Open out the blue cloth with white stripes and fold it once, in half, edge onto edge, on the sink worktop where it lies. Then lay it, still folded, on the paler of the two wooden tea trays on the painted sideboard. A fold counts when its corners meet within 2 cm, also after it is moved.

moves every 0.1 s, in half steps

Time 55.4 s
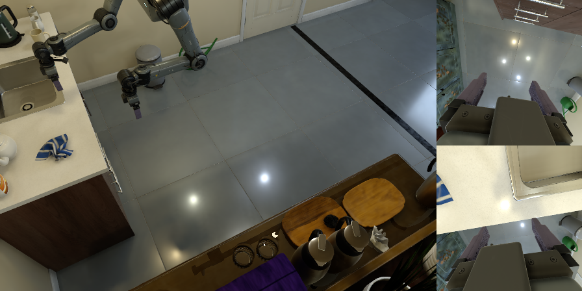C554 R284805571500600500454500589094e353743629 L397807524500600500454500589094e475758570

hold
B500504500
B500516500
B500531500
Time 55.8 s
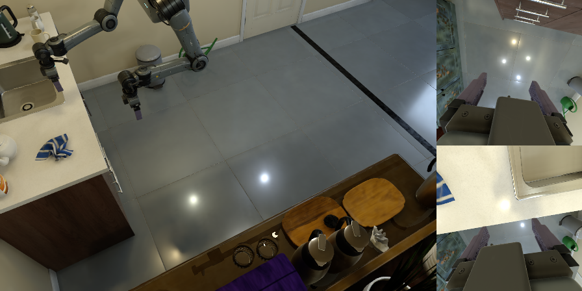C554 R286805568500600500454500589094e355743627 L398807521500600500454500589094e476758567

B500544501
B500552501
B500556501
B500555501
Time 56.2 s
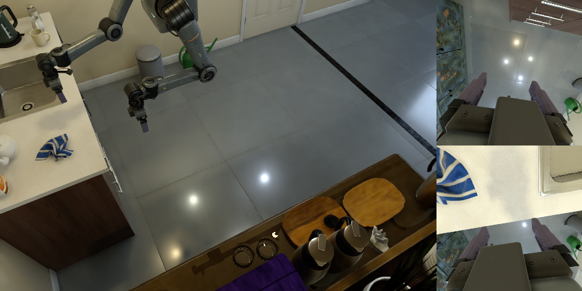C554 R296805549500600500454500589094e365743607 L408807502500600500454500589094e486758548

B500549500
B500539500
B500526500
B500511500
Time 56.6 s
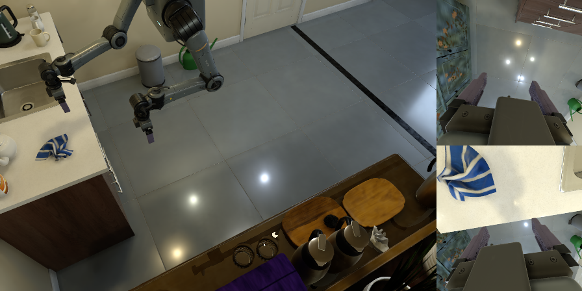C554 R305805532500600500454500589094e373743591 L417807485500600500454500589094e495758532

hold
hold
hold
hold
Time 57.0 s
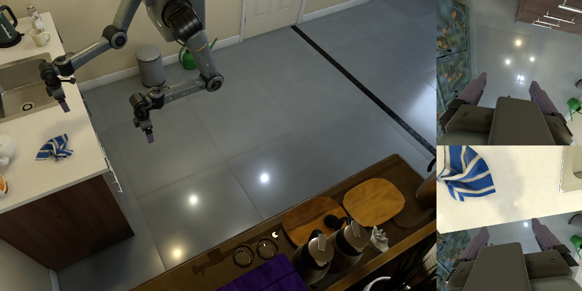C554 R304805533500600500454500589094e373743591 L417807486500600500454500589094e495758532

hold
hold
R497500497498500504460 L489500500498500504460
R494500494496500507460 L473500498496500507460
R490500493491500514460 L451500497491500514460
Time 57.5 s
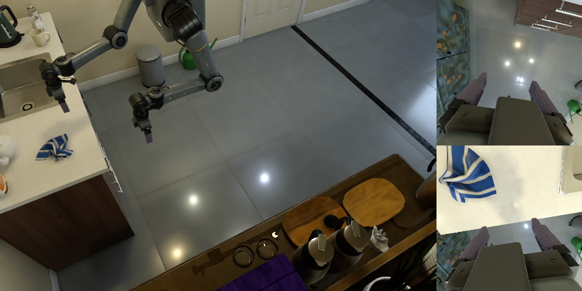C554 R304805532497600499454500589094e374744591 L414807486497600498454500589094e494759531

R485498490490500521500 L429498493490500521500
R483498488488500525500 L414498494488500525460
R479494484485500528460 L401494492485500528460
R483484485487500524463 L403484493488500525473
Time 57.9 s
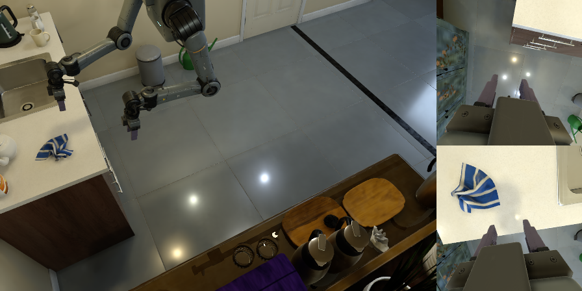C554 R300804529479597489454500589051e378748596 L396806484480597489454500589042e491760524

R488474490490500518500 L404472495491500520500
R489462494494500511500 L408458496493500513500
R492452494497500506500 L415448495
R494444494 L417442497500500503500
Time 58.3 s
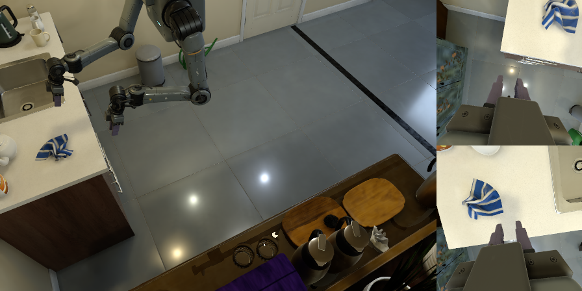C554 R298796527470594484454500589028e379750599 L376798483470594484453501588028e478762512

R494442497 L415440498
R496442498 L418440498
R497442497 L418440495
R497444497 L418440498
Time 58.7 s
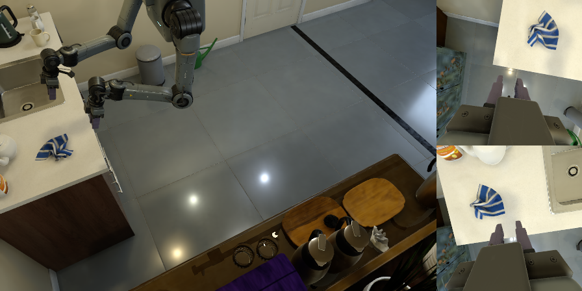C554 R297783527470594484454500589028e376748598 L357784482470594484453500589028e458761506

R497444497 L418440498
R497444497 L419440497
R497442497 L419440497
R496442496 L417440497
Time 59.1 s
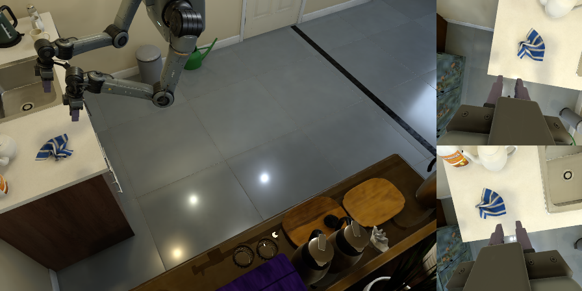C554 R296770526470594484454500589028e373746597 L339771482470594484453500589028e438754503

R496444496 L419442497
R497450497 L428446497
R499458499 L439454497
R499470499 L458468499
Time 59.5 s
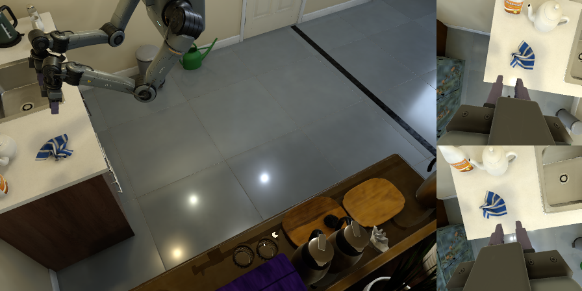C554 R296759525470594484454500589028e369742595 L322759481470594484454500589028e421744501

R499480499 L475482499
L489492500
hold
hold
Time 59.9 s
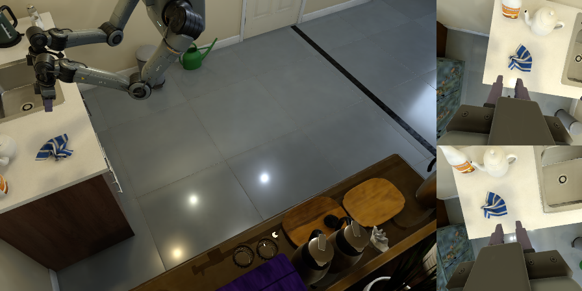C554 R295757525470594484454500589028e368741594 L319756481470594484453500589028e417741501

hold
R500502500 L500504500
R500508500e499510501 L500510500e500510500
R500520500e499520501 L501520499e500520500
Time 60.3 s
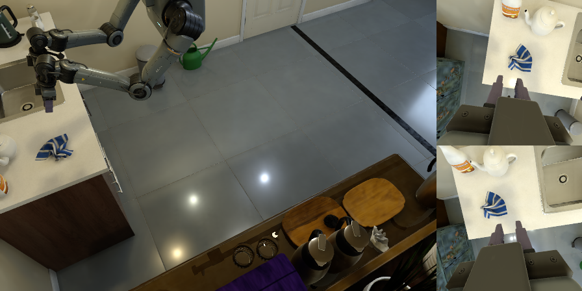C554 R295758525470594484454500589028e368742595 L319758481470594484454500589028e418742501

R501530501e499530501 L501530499e500530500
R500538500e500538500 L500538500e500536500
R500548500e503544500 L500546500e501542501
R500550500e504544502 L500550500e501544501
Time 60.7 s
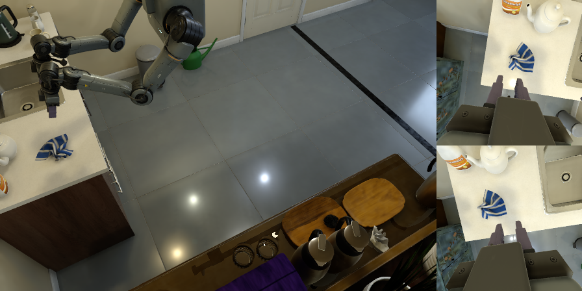C554 R296768525470594484454500589028e368750595 L319768481470594484453500588028e418750501

R500544500e501542501 L500546500e501542501
R500538500e500540500 L500540500e500540500
R500538500e499540501 L500538500e499538499
R500540500e500540500 L500540500e500540500
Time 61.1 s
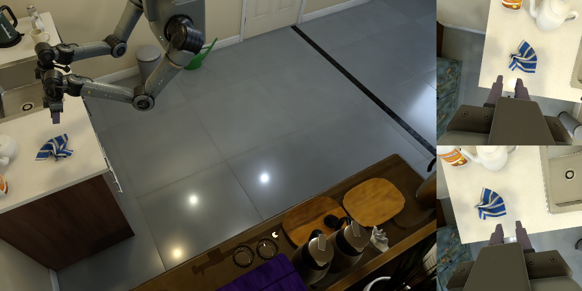C554 R296777525470594484454500589028e369760595 L319777481470594484453500589028e418760501

R500538500e499540499 L500538500e499540501
R500540500e500540500 L500538500e499540501
R500540500e500540500 L499540501e500538500
R500540500e500538500 L499540501e499538499
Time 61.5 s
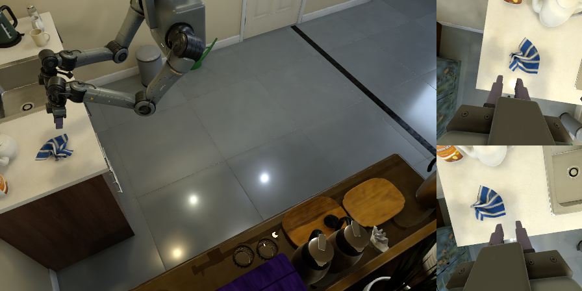C554 R296786525470594484454500589028e369769595 L319786481470594484454500589028e418769501

R500540500e500540500 L500540500e500540500
R499536499e499540499 L501536499e500540500
R500540500e500540500 L500540500e500540500
R500540500e500540500 L500540500e500540500
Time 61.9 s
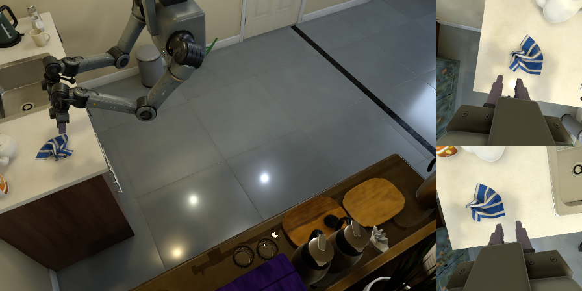C554 R296794525470594484454500589028e369777595 L319794481470594484454500589028e418778501

R500540500e500540500 L500538500e500540500
R500538500e500540500 L500538500e499540499
R500538500e500540500 L500540500e500540500
R500540500e500540500 L500542500e500540500
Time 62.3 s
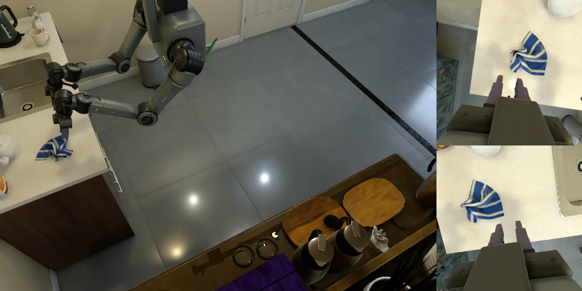C554 R296804525470594484454500589028e369787595 L319804481470594484454500589028e418787501

R500540500e500540500 L500538500e499540501
R500532500e497538500 L500532500e497538500
R500522500e496532498 L500522500e496532498
R500512500e497518500 L500512500e496518498
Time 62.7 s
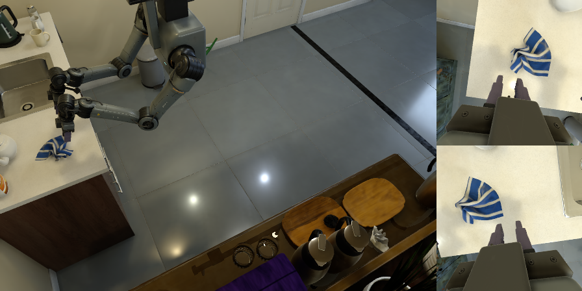C554 R296810525470594484454500589028e368795595 L319810481470594484453500589028e418795501

hold
hold
hold
hold
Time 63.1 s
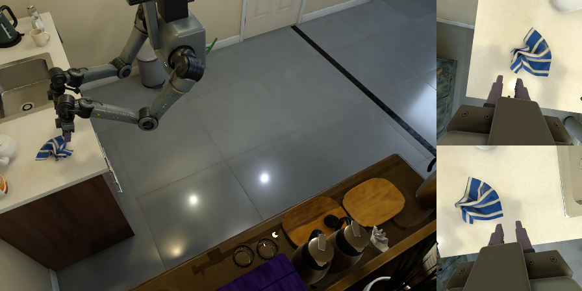C554 R296810525470594484454500589028e368795595 L319810481470594484454500589028e417796501

R500502500
R500506497500500500497 L497506500500500500496
R499514493 L496514501
R498528486499500501500 L490528504499500501500
